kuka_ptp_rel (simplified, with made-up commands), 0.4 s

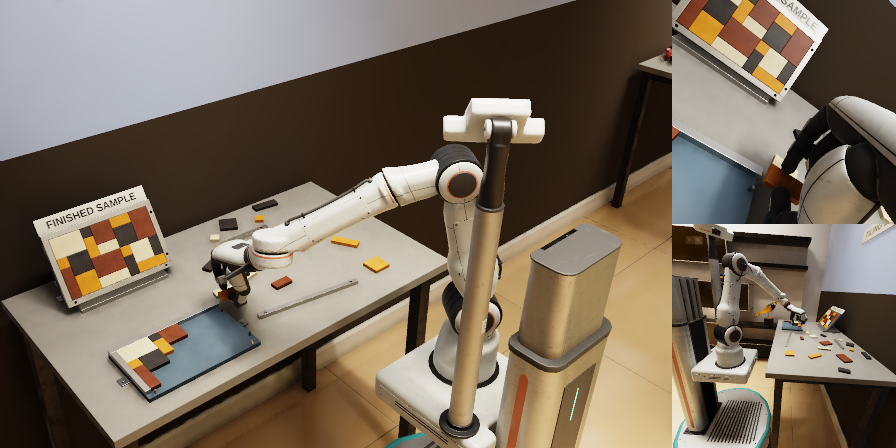R joints -56 5 113 -74 60 78, 499 379 903, 20 -3 -98, 98 -8 21, 8, tips 24 45 155, 25 86 156, 9 63 89, -14 61 79, -31 59 72. Torso joints 350. Base. Camera -754 1153 1982, 64 -57 -52, -66 -75 2

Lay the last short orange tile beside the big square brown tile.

PTP_REL {A1 -5.54, A2 8.96, A3 -9.24, A4 -2.63, A5 2.10, A6 1.68}
GRIP(0.0)
